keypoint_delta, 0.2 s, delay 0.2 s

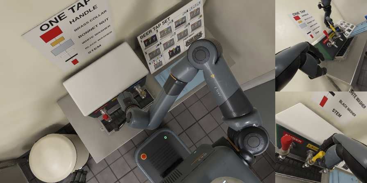R -61 1048 145, -1 100 -1, -41 0 91, 16, tips 17 30 124, 25 63 124, 6 62 124, -13 42 57. L -260 1131 -201, 6 84 53, -6 54 -84, 22, tips 17 -27 123, 25 -66 124, 6 -66 125, -14 -66 121. Base. Camera 2107, 0 98 19, 100 0 0

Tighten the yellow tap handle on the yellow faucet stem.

R499499500479500515525500491t500502500i500499500m500499500r500499501 L500500502500502495501497503t500501500i500500500m500500500r500500500 B500500500
